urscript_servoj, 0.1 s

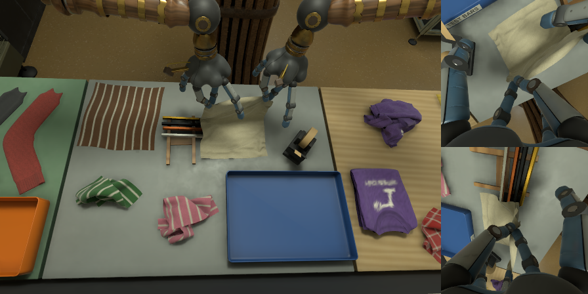R joints 51 72 -121 134 44 -77 -54, 458 -110 135, 18 9 -98, -83 55 -10, 0, tips 0 -11 182, 115 0 177, -1 6 181, -115 0 177. L joints 38 87 -130 136 44 -62 -139, 437 90 143, 17 -14 -98, 31 -93 19, 0, tips 0 11 182, 116 0 177, -2 -4 181, -115 0 177. Torso joints 478. Base. Camera 890 -125 800, -37 7 -93, 1 100 7
servoj([0.8814, 1.2553, -2.1152, 2.3300, 0.7732, -1.3398, -0.9447]) # right
rq_move(255) # right
set_thumb([0.000, -0.011, 0.182]) # right
set_index([0.115, 0.000, 0.177]) # right
set_middle([-0.001, 0.006, 0.181]) # right
set_ring([-0.115, 0.000, 0.177]) # right
servoj([0.6707, 1.5242, -2.2603, 2.3749, 0.7658, -1.0767, -2.4337]) # left
rq_move(255) # left
set_thumb([0.000, 0.011, 0.182]) # left
set_index([0.116, 0.000, 0.177]) # left
set_middle([-0.002, -0.004, 0.181]) # left
set_ring([-0.115, 0.000, 0.177]) # left
set_torso([0.478])
set_base([0.000, 0.000, 0.0000])

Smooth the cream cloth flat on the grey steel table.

servoj([0.8772, 1.2575, -2.1138, 2.3263, 0.7854, -1.3375, -0.9545]) # right
set_thumb([0.000, 0.020, 0.161]) # right
set_index([0.116, 0.000, 0.177]) # right
set_middle([0.000, -0.033, 0.153]) # right
set_ring([-0.116, 0.000, 0.177]) # right
set_thumb([0.000, -0.021, 0.161]) # left
set_middle([0.000, 0.036, 0.153]) # left
set_ring([-0.116, 0.000, 0.178]) # left
set_base([0.000, 0.000, -0.0002])
